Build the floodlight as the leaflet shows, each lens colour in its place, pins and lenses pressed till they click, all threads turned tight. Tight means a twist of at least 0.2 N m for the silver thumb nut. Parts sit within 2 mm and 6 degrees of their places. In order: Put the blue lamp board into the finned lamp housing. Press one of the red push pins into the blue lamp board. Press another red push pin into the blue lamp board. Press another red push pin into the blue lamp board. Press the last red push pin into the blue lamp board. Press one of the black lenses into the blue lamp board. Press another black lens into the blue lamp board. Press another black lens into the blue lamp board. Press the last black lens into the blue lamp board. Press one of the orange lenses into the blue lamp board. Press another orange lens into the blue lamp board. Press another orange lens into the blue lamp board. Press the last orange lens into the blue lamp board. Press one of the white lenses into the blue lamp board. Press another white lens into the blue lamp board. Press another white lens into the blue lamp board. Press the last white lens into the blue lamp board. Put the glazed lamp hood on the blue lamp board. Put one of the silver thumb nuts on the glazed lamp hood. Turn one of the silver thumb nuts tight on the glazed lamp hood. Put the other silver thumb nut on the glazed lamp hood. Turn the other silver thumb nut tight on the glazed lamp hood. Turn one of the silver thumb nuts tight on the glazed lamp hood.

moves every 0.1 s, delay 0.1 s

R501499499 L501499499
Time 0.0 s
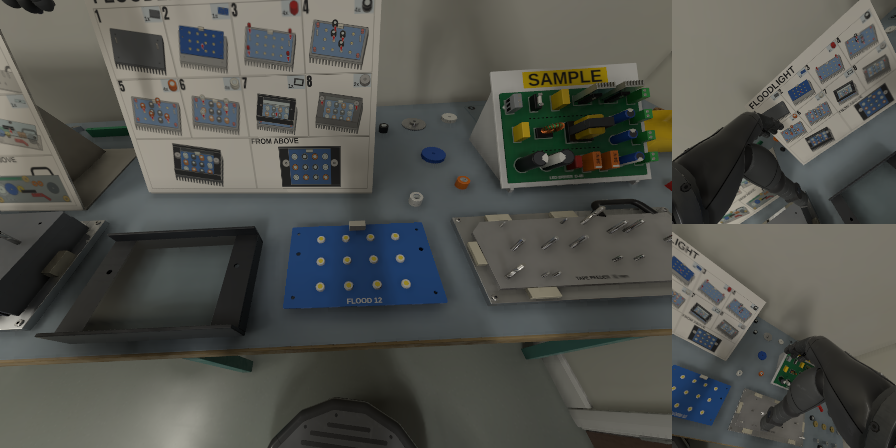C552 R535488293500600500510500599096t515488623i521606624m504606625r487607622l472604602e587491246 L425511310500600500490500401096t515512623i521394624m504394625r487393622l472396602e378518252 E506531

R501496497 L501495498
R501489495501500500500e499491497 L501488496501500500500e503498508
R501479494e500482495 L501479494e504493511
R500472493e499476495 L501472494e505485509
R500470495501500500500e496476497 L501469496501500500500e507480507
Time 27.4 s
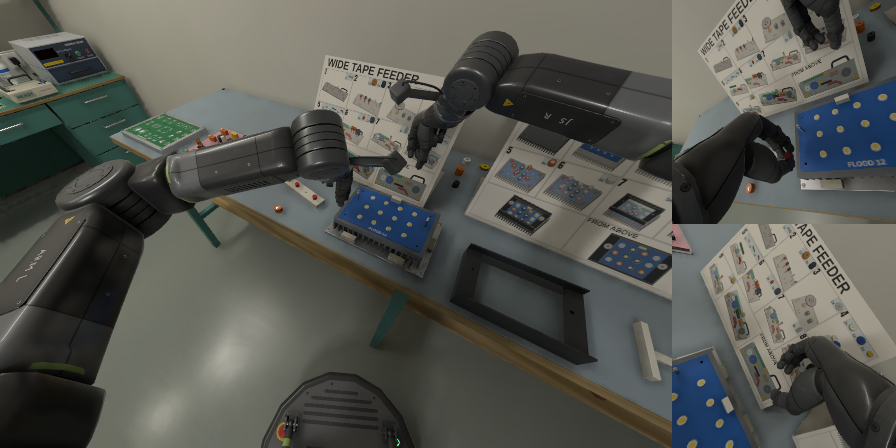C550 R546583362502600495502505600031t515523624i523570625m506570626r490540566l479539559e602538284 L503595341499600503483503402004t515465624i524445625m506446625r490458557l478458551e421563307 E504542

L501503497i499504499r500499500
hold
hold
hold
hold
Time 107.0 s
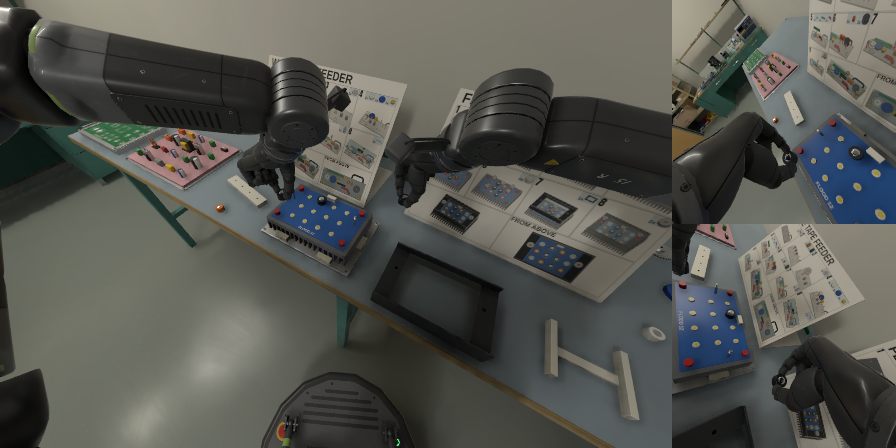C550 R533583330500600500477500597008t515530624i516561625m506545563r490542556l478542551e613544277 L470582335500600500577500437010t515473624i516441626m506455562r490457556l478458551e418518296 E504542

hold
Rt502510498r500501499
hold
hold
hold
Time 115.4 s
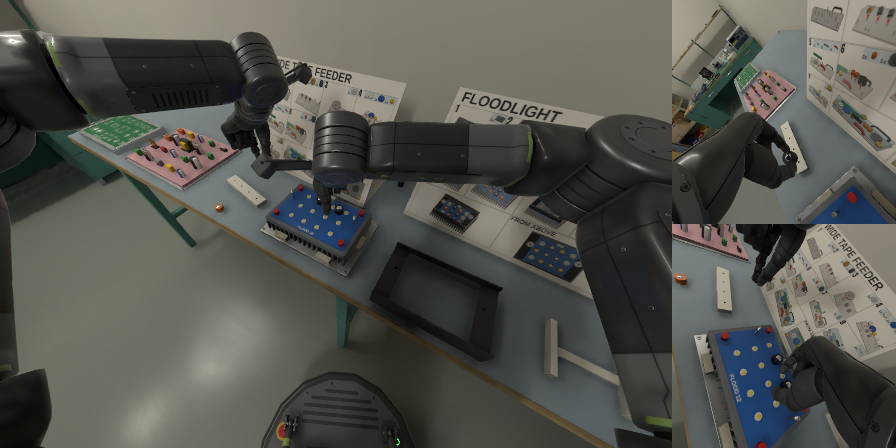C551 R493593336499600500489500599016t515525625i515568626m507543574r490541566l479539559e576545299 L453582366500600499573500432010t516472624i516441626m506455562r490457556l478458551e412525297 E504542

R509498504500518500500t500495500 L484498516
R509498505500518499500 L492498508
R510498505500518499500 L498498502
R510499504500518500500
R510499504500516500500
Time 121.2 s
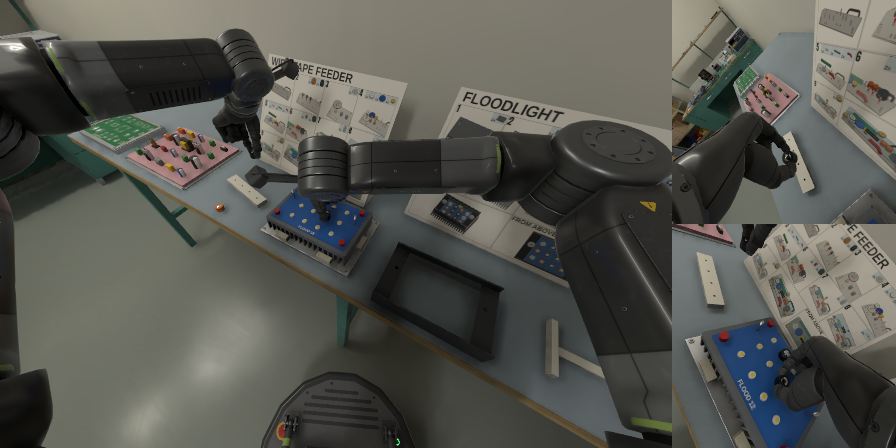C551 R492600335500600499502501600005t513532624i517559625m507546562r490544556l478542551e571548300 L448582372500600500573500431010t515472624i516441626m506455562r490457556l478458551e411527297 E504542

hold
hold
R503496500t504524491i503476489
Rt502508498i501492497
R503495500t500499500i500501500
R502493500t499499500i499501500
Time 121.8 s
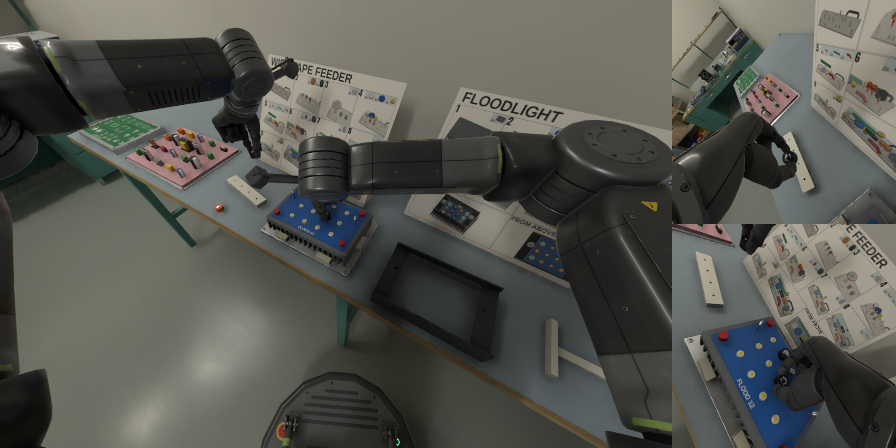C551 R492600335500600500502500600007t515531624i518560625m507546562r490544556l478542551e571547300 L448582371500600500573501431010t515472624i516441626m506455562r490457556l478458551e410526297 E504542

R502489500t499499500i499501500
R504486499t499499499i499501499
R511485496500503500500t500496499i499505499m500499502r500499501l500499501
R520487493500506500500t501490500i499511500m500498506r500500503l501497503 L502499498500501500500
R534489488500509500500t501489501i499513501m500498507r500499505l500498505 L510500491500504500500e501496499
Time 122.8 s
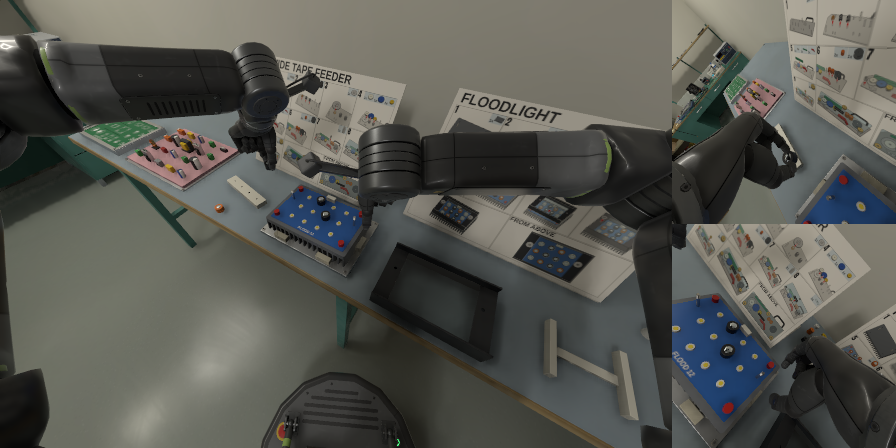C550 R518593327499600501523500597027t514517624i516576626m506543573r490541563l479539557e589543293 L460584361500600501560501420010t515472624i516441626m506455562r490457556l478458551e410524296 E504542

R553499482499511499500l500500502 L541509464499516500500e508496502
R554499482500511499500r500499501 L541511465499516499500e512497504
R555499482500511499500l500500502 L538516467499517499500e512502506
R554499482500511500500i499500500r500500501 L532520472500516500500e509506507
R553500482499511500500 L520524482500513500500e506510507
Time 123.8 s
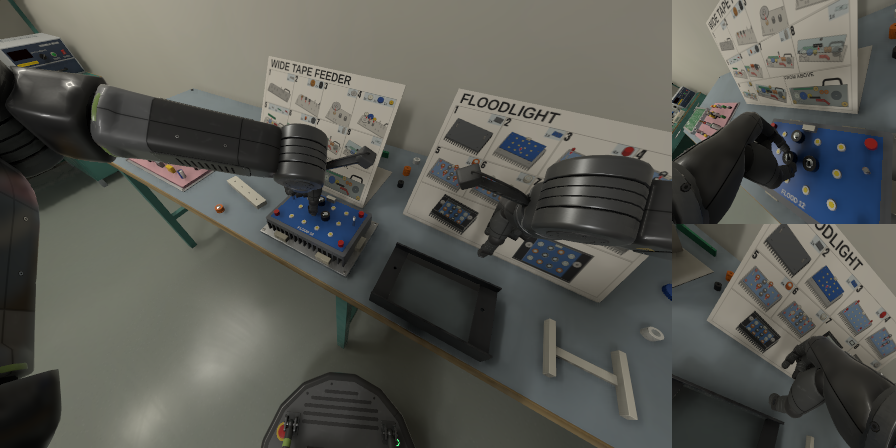C550 R573593310499600500558500581028t515517624i515576626m506543574r490540566l479539560e628548256 L485598340500600500524500403010t515472624i516441626m506455562r490457556l478458551e416527300 E504542

R553499482500511499500 L499499500
R553499482500511499500
R551499482500511499500
R552499480500512500500
R550498478500511500500
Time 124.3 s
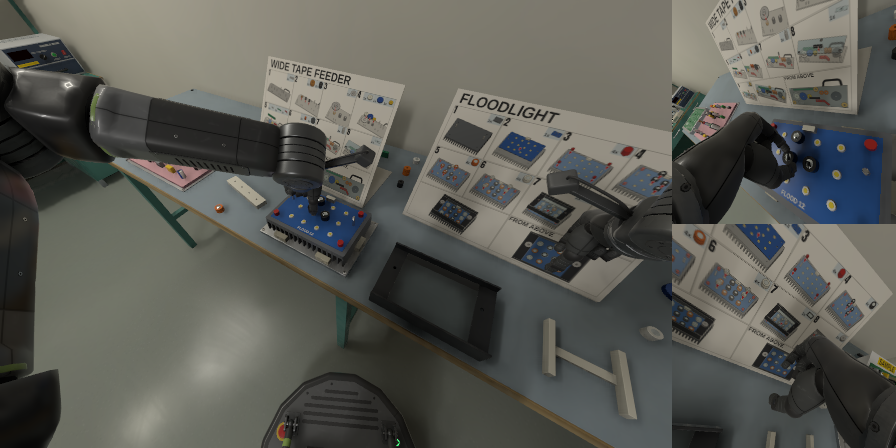C550 R600593301500600500573500568028t515517624i515576626m506543574r490540566l479539560e636554228 L484598341500600500523500403010t515472624i516441626m506455562r490457556l478458551e415527300 E504542

R550498476500511500500
R548498474500511499500e497511456
R548499471500512499500e493512457 L499499499
R546499469500512499500e491512460
R544498467500512500500e489510462
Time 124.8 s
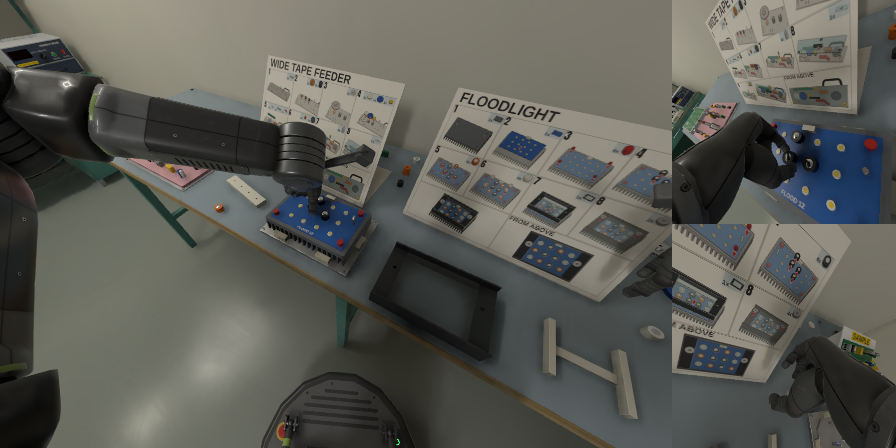C550 R626593287500600500585500552028t515517624i515576626m506543574r490540566l479539560e634559204 L484598340500600500523500403010t515472624i516441626m506455562r490457556l478458551e415527300 E504542

R543498464500511500500e487512462
R541498462500511499500
R540499460500511499500
R538499459500512499500
R535499458500511500500e483509472
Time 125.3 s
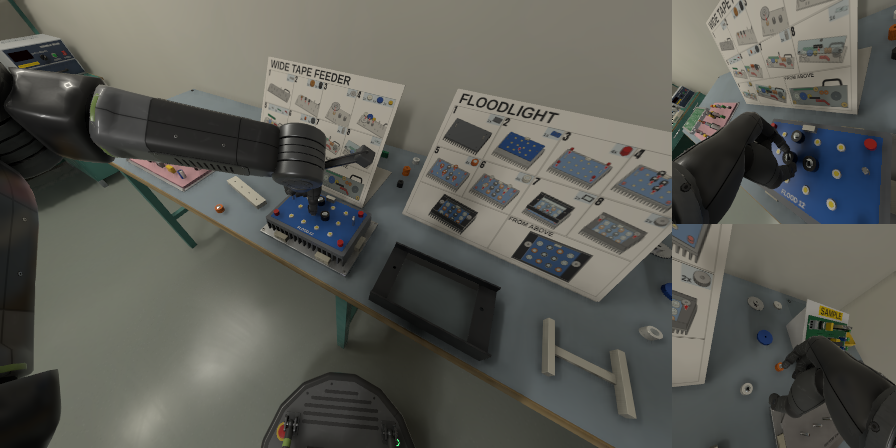C550 R648593269500600500594500534028t515517624i515576626m506543574r490540566l479539560e627565185 L484598341500600500524500403010t515472624i516441626m506455562r490457556l478458551e415527301 E504542

R535498456500511500500e482510473
R534499456500511500500e483509477
R534499456499511499500e484503478
R534498457499511499500e486504482
R534499455499511499500e487501484
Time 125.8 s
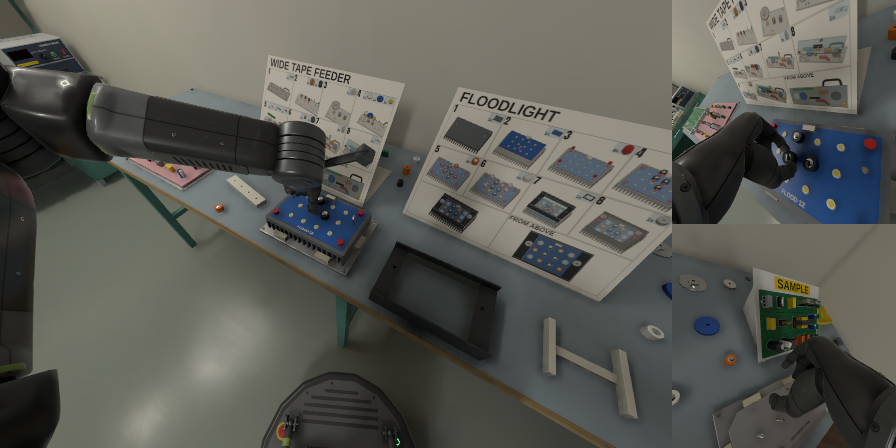C550 R666593246500600500599500515028t515517624i515576626m506543574r490540566l479539560e619568172 L484598340500600500523500403010t515472624i516441626m506455562r490457556l478458551e415527301 E504542

R534499456500511500500e488502486
R534498456500511500500e491501490
R534499456500511499500e493502493
R534498456500511499500e495501495
R534499457500511499500 Lt503488497i501510497
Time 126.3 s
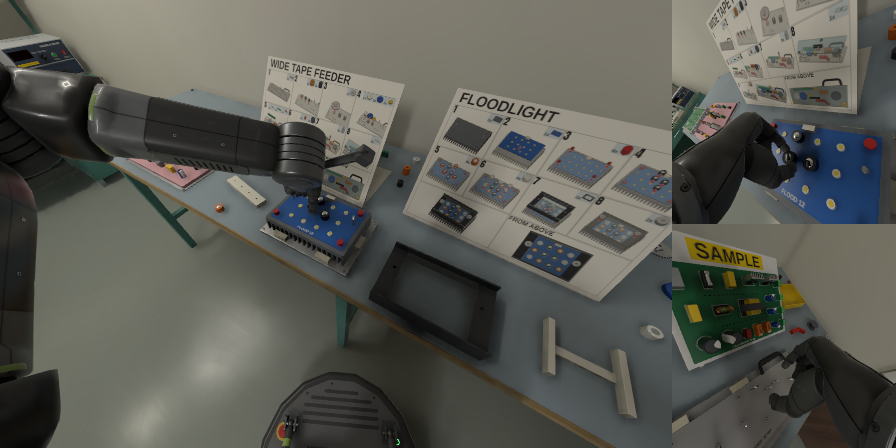C550 R684593223500600500600500495028t515517624i515576626m506543574r490540566l479539560e613569165 L484598341500600500523500403010t515472624i516441626m506455562r490457556l478458551e415527301 E504542

R534499456500512500500
R534499456499512499500e503496502
R534499456499511499500e506496505
R534500457499511499500e507496507
R534502457500512499500e510495510
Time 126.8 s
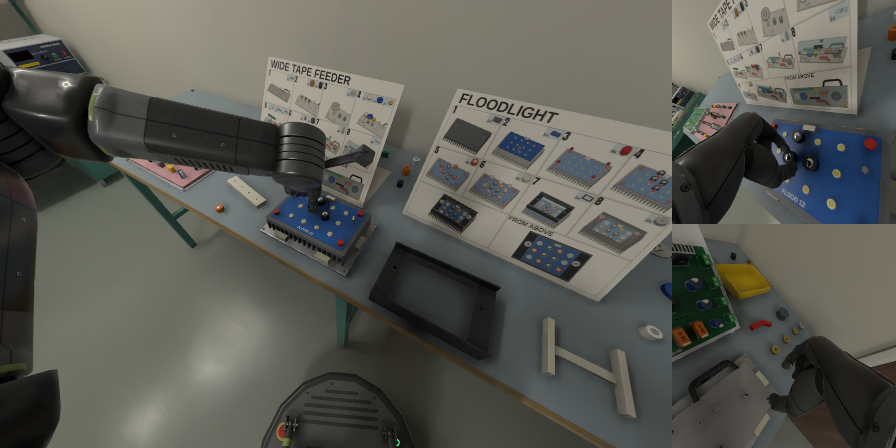C550 R702593201499600500597501476028t515517624i515576626m506543574r490540566l479539560e613568166 L484598341500600500523500403009t517472624i516440626m506455562r490457556l478458551e415527301 E504542

R534505458500512499500e512495513
R534508458499513499500e514495517 Lt500488497i502511497
R530516462499513499500
R524522470499513499500
R515525482499510499500
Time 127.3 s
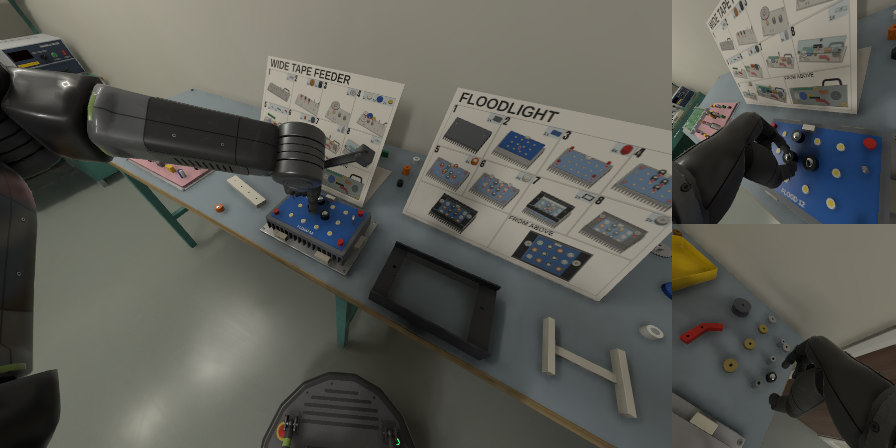C550 R718599179499600500589501455028t515517624i515576626m506543574r490540566l479539560e619565172 L484598341500600500523500403009t516471624i516440626m506455562r490457556l478458551e415527301 E504542

R507523493499507499500 Lt501489497i502512496
R501514500
hold
hold
hold
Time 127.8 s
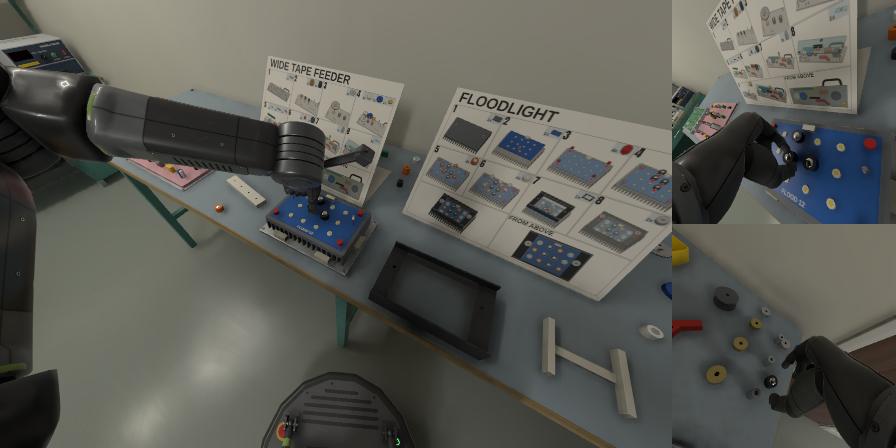C550 R721607176500600500585500448028t515517624i515576626m506543574r490540566l479539560e622566176 L484598340500600500523500403009t516472624i516440626m506455562r490457556l478458551e414527301 E504542

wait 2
R498499502 L498501502
hold
R498498501500501500500
hold
R499498501
hold
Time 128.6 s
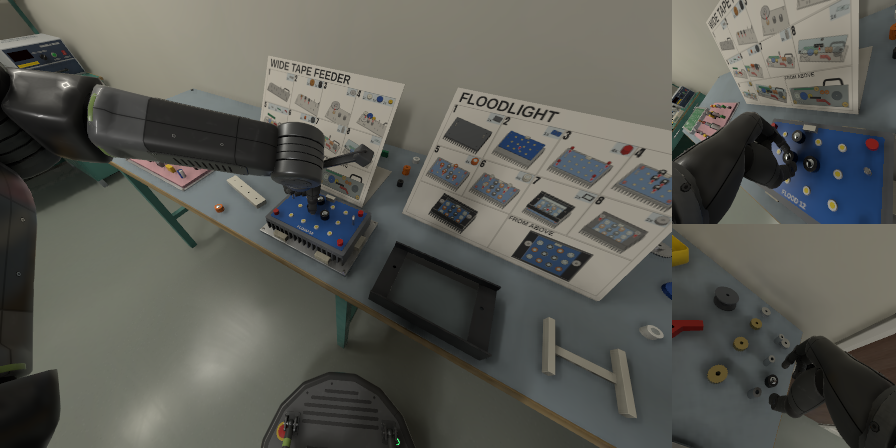C550 R721607176500600500585500447028t515517624i515576626m506543574r490540566l479539560e622566176 L484598341500600500524500403009t516472624i516440626m506455562r490457556l478458551e414528301 E504542

L499500501t501483495i502518493m500501501l500500501
L498503503t502472490i504528487r500500501
L498505504t503468486i506532483m500500501
L499505502t504466486i507533483
L499505501r500500499l501500499
L499506500m500500499
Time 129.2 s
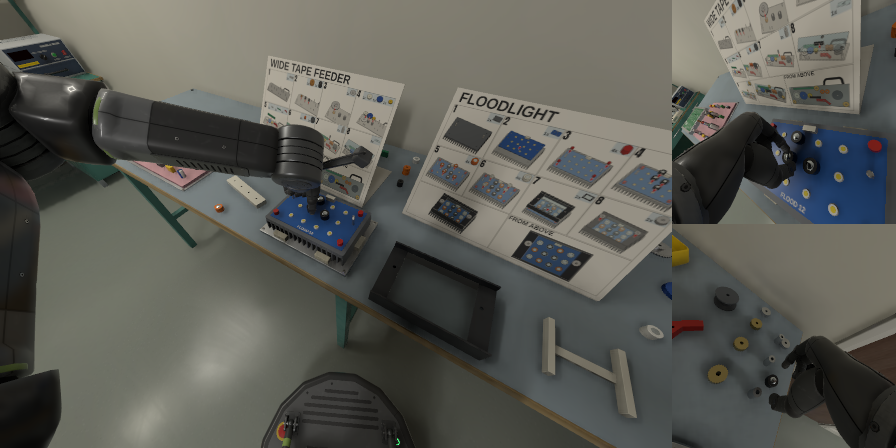C550 R721607176500600500585500447028t515517624i515576626m506543574r490540566l479539560e622566176 L484600342500600500524500403008t515471624i516441626m506455563r490457557l478458552e414529301 E504542

L499507500
L499510500
L499512501
hold
L498509501t504467486i507534482
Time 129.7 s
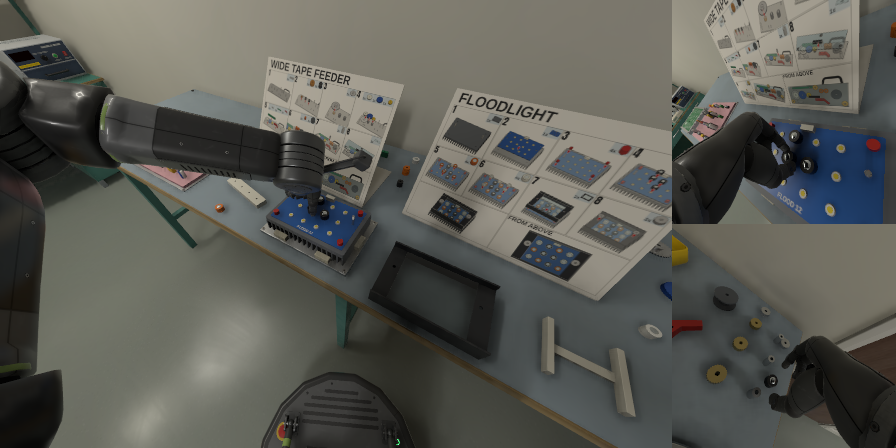C550 R721607176500600500585500447028t515517624i515576626m506543574r490540566l479539560e622566176 L484601342501600501524501403008t515471624i516441626m506455562r490457556l478458551e415530302 E504542

L498506501
L498503501
L498499500
L498497500e502493498
L499497500e504494499
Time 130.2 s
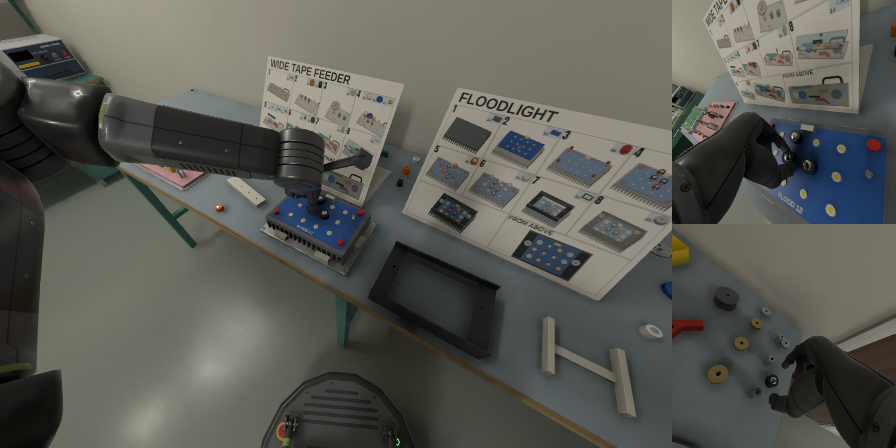C550 R721607176500600500585500447028t515517624i515576626m506543574r490540566l479539560e622566176 L484600342500600500524500403008t514471624i516442626m506455562r490457556l478458551e414529302 E504542

L499497500
hold
hold
hold
R500505500t500505500i500494500 L499499500t502479493i504521491
R502510500e502508506 Lt500496499i500504499
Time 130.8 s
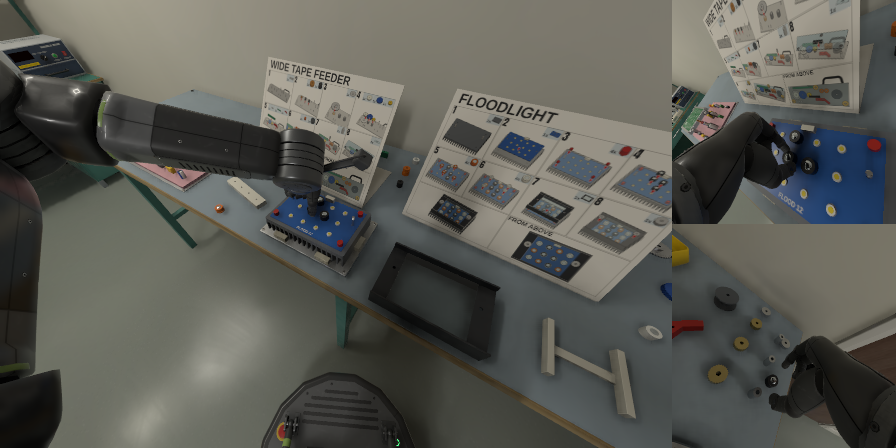C550 R721607176500600500585500447028t515517624i515576626m506543574r490540566l479539560e621566176 L484601342500600500524500403008t515471624i516442626m506455562r490457556l478458551e415529301 E504542

R501513500t500505500i500493500 L499498501t500501500i499499500
R500512501t500504500i500493500 L500496501t499501500i497499500
R499509500500500500500t500504500i500493500 L499492501t500501500i499499500
R499506500t500504500i500493500 L498488500t500502499i499498499
Rt500504500i500493500 L495482500t500506500i499491499m500501503r500501502l500501502
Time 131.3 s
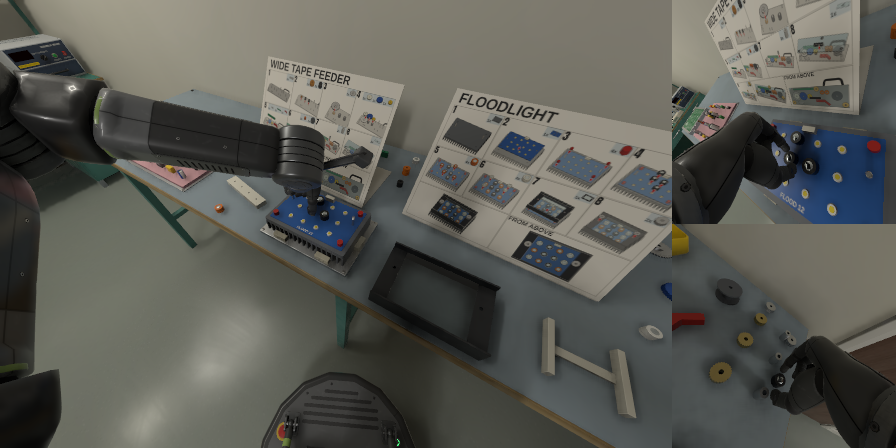C550 R721613176500600500585500447016t515524624i515566626m506543574r490540566l479539560e622569177 L484599342500600500523500403011t515474624i516439626m506455562r490457556l478458551e414528301 E504542

R499500500t500505500i501493500 L491477502500501500500t500510500i499486500m500501504r500501504l500501503
Rt500505500i501493500 L477477506i500487500m500503506l501502506
Rt501502500i501496499 L463482508499502500500t501504500m500500507r500501507l500501504e469496482
Rt501507498i501492497m500500498r500500498l500500499 L452487510m500500506r500501505e460500477
Rt501511497i502489496m500500497r500500497l501500497 L449492511500502500500i500499500m500499505r500501504l500500502e461504476
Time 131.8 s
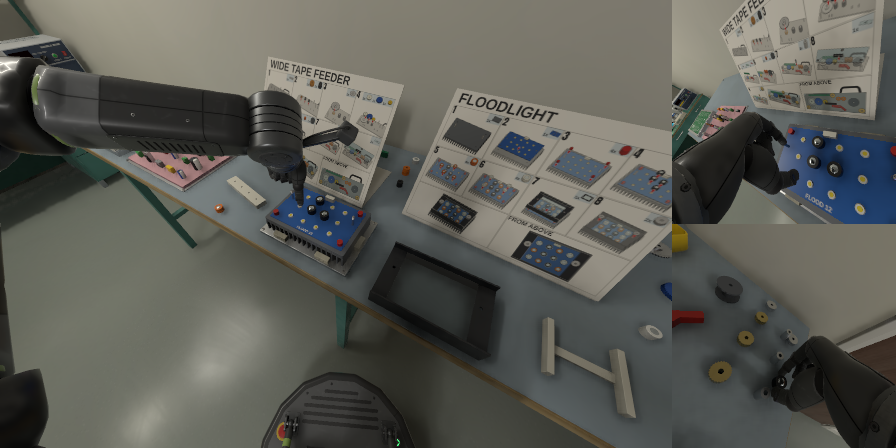C550 R722614176500600500585500447010t515527625i516560627m506543574r490540566l479539560e622570177 L475589344500600500522500402027t515483624i515425625m506458569r490459561l479460556e406525295 E504542

R499497501t501512497i502489496m500500497 L447496512r500500502
R499494501t501514497i502488496m500500497r500500497l501501497 L448498512500502500500r500500502
R499490501m500500497r500500497l501501497 L447500512l500500502
R499486501i501488496m500500497 L447502512500501500500
R499479501500497500500m500500497r500500497l500500498 L448505512500501500500e475512476
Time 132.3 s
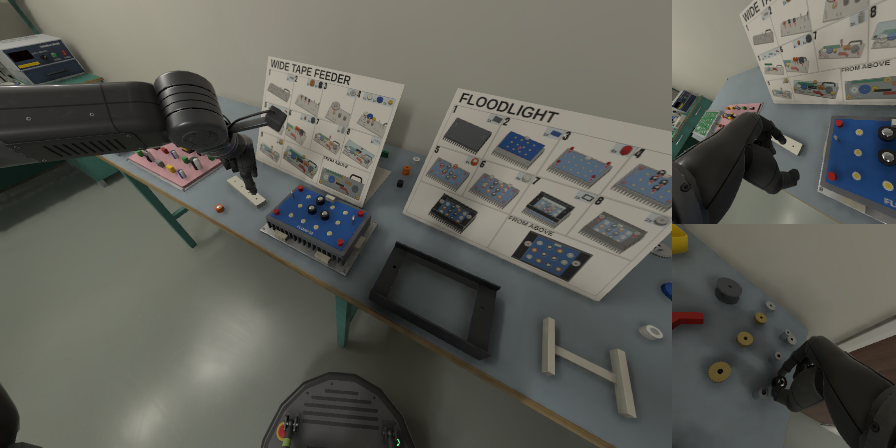C550 R722612176500600500585500447008t515528625i516558626m506544570r490540562l479540556e622569177 L449586349500600500519500402028t515483624i515424625m506457574r490459566l478460558e386530283 E504542

R499470501500495500500 L449508512500502500500l501501501
R496459504500492500500i502487496m500500497r500501497l500500498e497487495 L451514512500502500500
R491451510500489500500e496485492 L453522511500502501500
R483452520500486500500m500500497r500501498l500501498e492490488 L464531508500502501500
R476458529500485500500e489494485 L476536506
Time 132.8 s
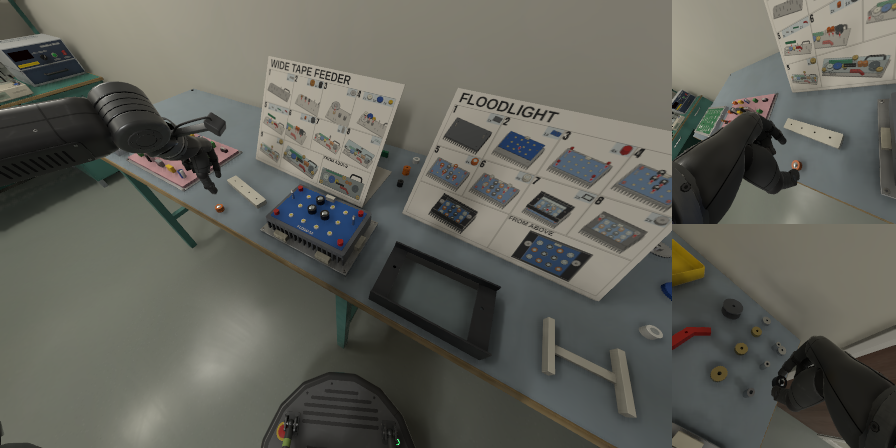C550 R720596178500600500590500457008t515528625i516559626m506544566r490541558l479540553e622563175 L424592355500600500516500401028t515483624i515424625m506457574r490459566l479461560e375538272 E504542

R470469537500485500500m500501498r499501499e488498484 L488534503500501500500
R465477541500486500500e488503485 L496527502
R462486544500487500500 L500516501
R462492545500488500500m500500499r500501499l500501499 L500505501
R462496546500488501500e493506493
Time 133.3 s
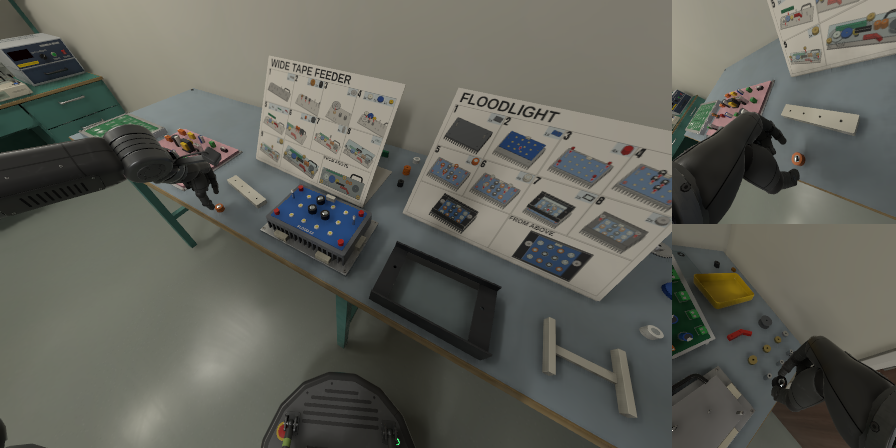C550 R706581195501600500598499480009t515528625i516559626m506545564r490542557l478541551e616562167 L418607356500600500514500401028t515483624i515424625m506457574r490459566l479461560e373544271 E504542

R462499545500489501500e497506497
R461500546501489501500e498508499
R461500546501489501500e500506501
R462500546501489501500e503503504
R462500546500489501500e504501504
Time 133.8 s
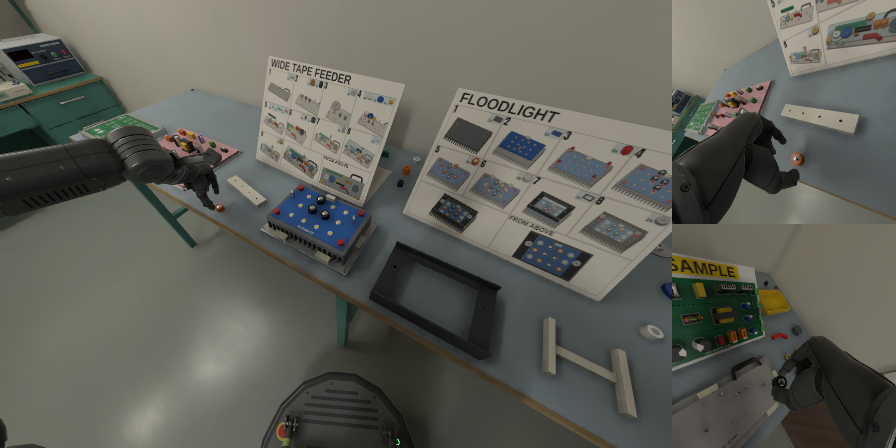C550 R686580218501600500600499500009t515528625i516559626m506545563r490543556l478542551e614565165 L418607356500600500514500401028t515483624i515424625m506457574r490459566l479461560e373544271 E504542

R462500546500489501500e508500509
R462500545500489501500e509500510
R462499546501489501500e511499512
R462500545500489501500e513499515
R462499545500489500500e515496519
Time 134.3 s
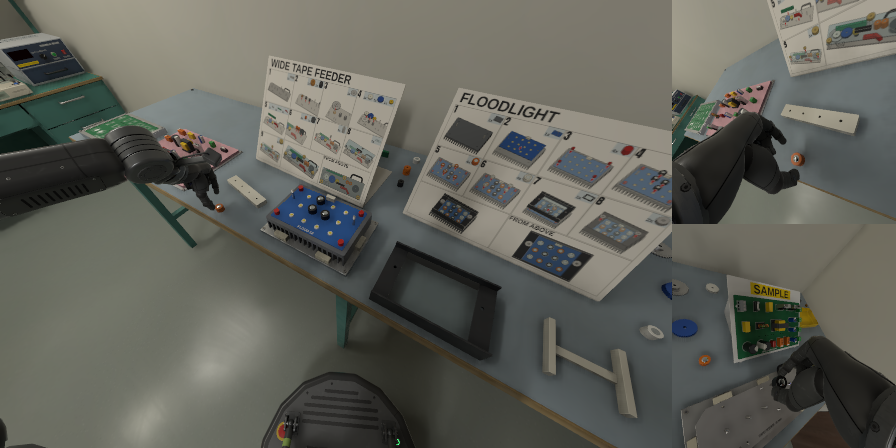C550 R667580241500600500598500520009t515528625i516559626m506545563r490543556l478542551e617565169 L418607356500600500514500401028t515483624i515424625m506457574r490459566l479461560e373544271 E504542

R462500545500489500500e516494522 L500501500
R462499544500489500500e517493525
R461499544500489501500e518493529
R460499542500489501500e518494532
R458499540500489500500e517494534
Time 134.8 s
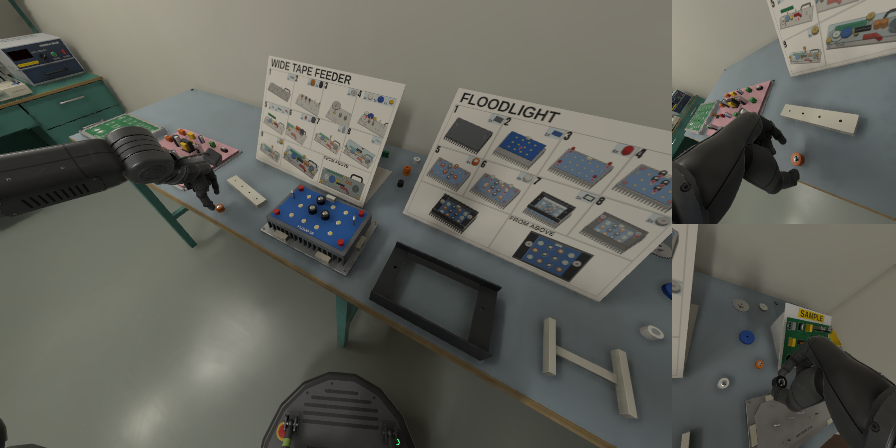C550 R648580264501600500592499538009t515528625i516559626m506545563r490543556l478542551e626562181 L418607356500600500514500401028t515483624i515424625m506457574r490459566l479461560e373544270 E504542

R456498538501488500500e515493536
R455500535500488501500
R453499533500489501500
R452499531500489500500
R450499528500489500500
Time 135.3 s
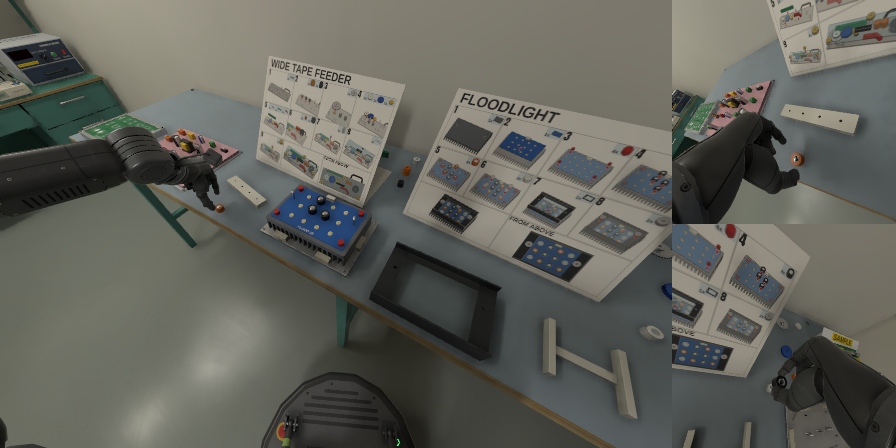C550 R625580283500600500583500556009t515528625i516559626m506545563r490543556l478542551e634558200 L418607356500600500514500401028t515483624i515424625m506457574r490459566l479461560e374544270 E504542

R449499526500488500500
R447499523501488500500
R446499521500489501500
R446499518500489501500
R445499517500489500500e491489557
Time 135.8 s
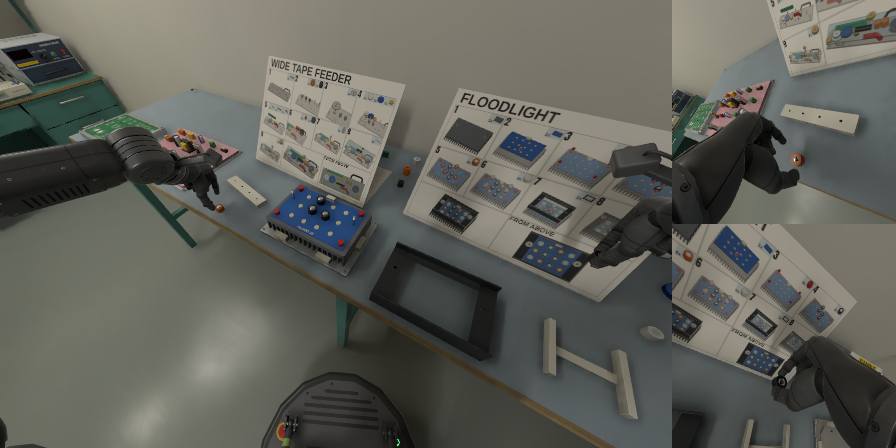C550 R599580296501600500570499572009t515528625i516559626m506545563r490543556l478542551e636554226 L418607356500600500514500401028t515483624i515424625m506457574r490459566l479461560e374544270 E504542

R444499515500489500500e486487557
R444499515500489500500e482485556
R444499515500489501500e478481552
R444499515500489501500e473473548
R445499515500489501500e468470544
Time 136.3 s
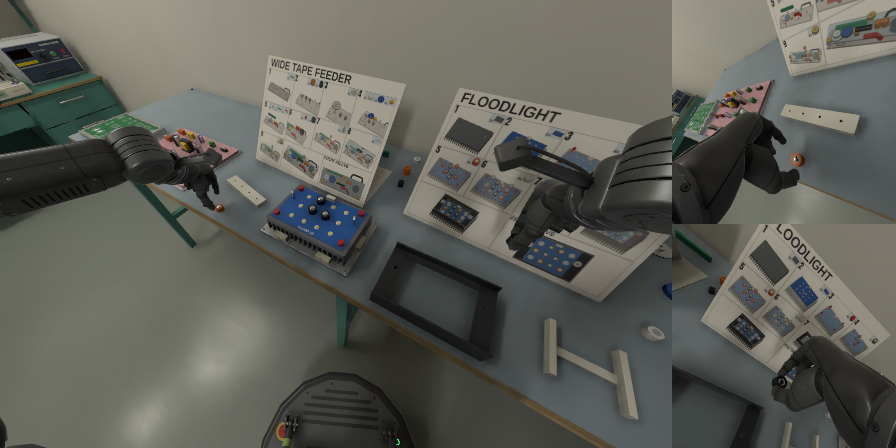C550 R570580305501600500555500584009t515528625i516559626m506545563r490543556l478542551e628547255 L418607356500600500514500401028t515483624i515424625m506457574r490459566l479461560e374544270 E504542

R445499515501489500500e465473541
R446499514501489500500e463482541
R445499514500489501500e460487539
R445499515500489501500
R445499515500489501500
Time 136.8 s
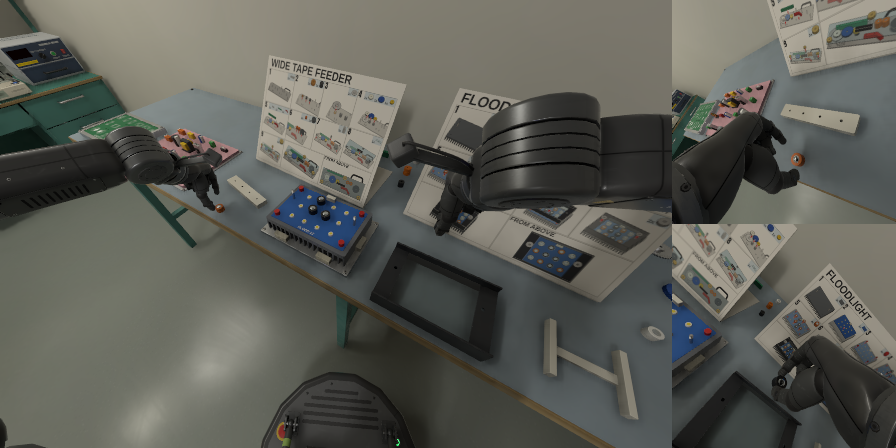C550 R542580313501600500537500593009t515528625i516559626m506545563r490543556l478542551e611535277 L418607356500600500514500401028t515483624i515424625m506457574r490459566l479461560e374544270 E504542

R446499515501489501500
R446499515501489500500
R445501514501488500500
R445504514500488501500
R447509514500488501500
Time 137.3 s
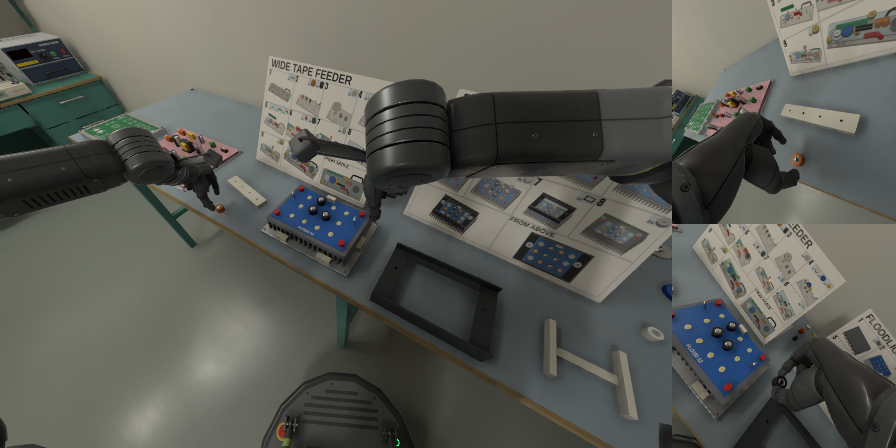C550 R514581321501600500518500598009t515528625i516559626m506545563r490543556l478542551e588533292 L418607356500600500514500401028t515483624i515424625m506457574r490459566l479461560e374544270 E504542

R450514514501487501500
R457524512501486501500
R467531510501487501500e478525511
R482532505500490501500e488527508
R494528501500493501500t502513497e499520504
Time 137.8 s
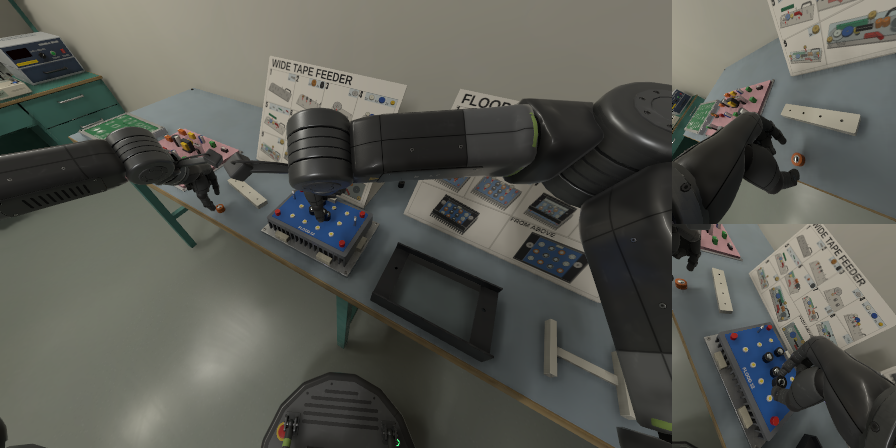C550 R490590328501600500496500600009t515528625i516559626m506545563r490543556l478542551e570539299 L419607356500600500514500401028t515483624i515424625m506457574r490459566l479461560e374544270 E504542

R501515499e502510501
R502506499501499500500
hold
hold
hold
